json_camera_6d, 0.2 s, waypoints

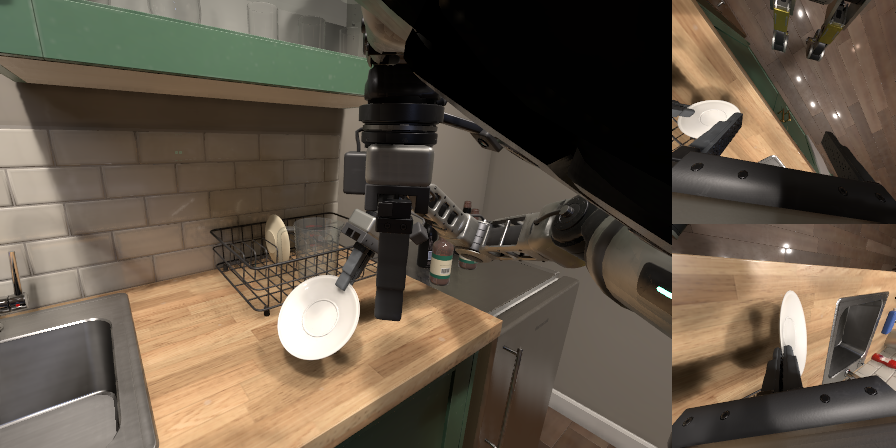R 15 103 560, -51 86 -2, -53 -33 -78, 2. L 51 47 308, -3 96 27, -15 27 -95, 110. Camera 390, 2 -96 -27
{"right": {"position": [0.015, 0.103, 0.560], "rotation": [0.675, 0.389, -0.627, -0.532, -0.332, -0.779], "gripper": 0.002}, "left": {"position": [0.051, 0.047, 0.308], "rotation": [0.988, 0.066, -0.140, -0.153, 0.266, -0.952], "gripper": 0.110}}

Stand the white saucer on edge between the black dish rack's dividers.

{"right": {"position": [-0.016, 0.087, 0.553], "rotation": [0.674, 0.460, -0.578, -0.518, -0.264, -0.814], "gripper": 0.000}, "left": {"position": [0.051, 0.047, 0.308], "rotation": [0.988, 0.065, -0.140, -0.153, 0.267, -0.952], "gripper": 0.110}}
